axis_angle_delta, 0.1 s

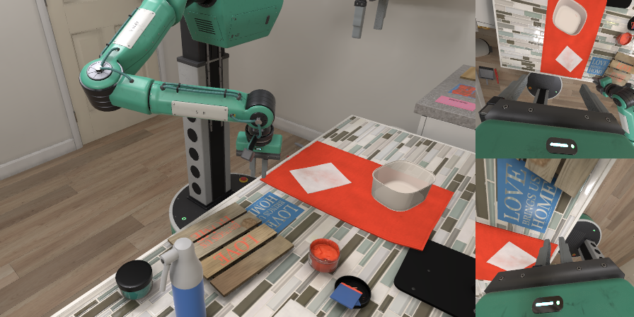R 465 -358 857, -12 16 -98, -84 -54 1, 18. L 574 -69 1198, 0 0 -100, 0 -100 0, 110. Camera 979 -1004 1416, -57 63 -53, 74 67 0

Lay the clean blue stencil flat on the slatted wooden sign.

right position: 1.0 2.2 -2.9; rotation: 0.07 -0.07 1.00 7.0
left position: 0.0 0.0 0.0
